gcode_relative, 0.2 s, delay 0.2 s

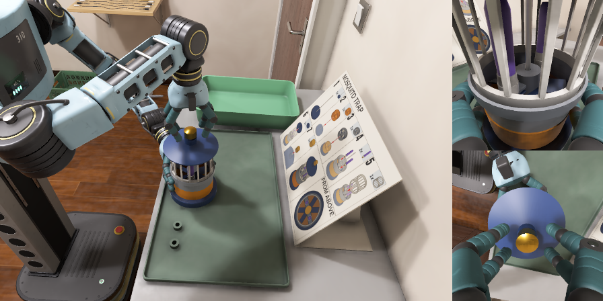R 539 -95 224, 0 1 -100, 95 30 1, 45, tips 18 -30 131, 19 31 131, -19 30 131, -19 -31 131. L 534 -90 61, 59 -78 -21, -80 -60 0, 110, tips 19 63 131, 19 -62 130, -19 -62 131, -19 61 131. Base. Camera 629 -642 673, -1 73 -68, 100 4 4

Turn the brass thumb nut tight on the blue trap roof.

T1 G91 G1 X-0.3 Y-0.3 Z-0.6 A0.0 B-0.1 C1.8 S21.8
T1 M100 (thumb) 0.0 1.3 -1.8
T1 M100 (index) 0.0 -3.2 -1.8
T1 M100 (middle) 0.0 -3.2 -1.8
T1 M100 (ring) 0.0 3.2 -1.8
T2 G91 G1 X-0.1 Y0.0 Z-1.5 A0.0 B0.0 C0.0 S91.1
T2 M100 (thumb) 0.0 -2.6 0.4
T2 M100 (index) 0.0 4.2 0.4
T2 M100 (middle) 0.0 3.8 0.4
T2 M100 (ring) 0.0 -3.8 0.5
